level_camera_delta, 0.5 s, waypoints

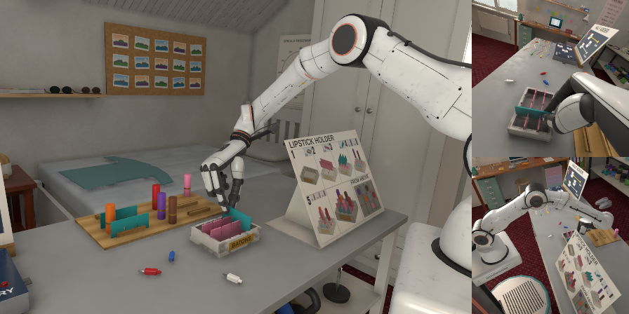R 0 356 862, 15 94 -32, -82 -6 -56, 0, tips 22 56 176, 25 74 179, 9 64 89, -14 61 79, -31 59 72. Base. Camera 432, 2 24 97, 100 -7 0

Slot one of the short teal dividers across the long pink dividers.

R498514501496500496501t503515495i502484494m500500500r500500500l501500500 B500500500
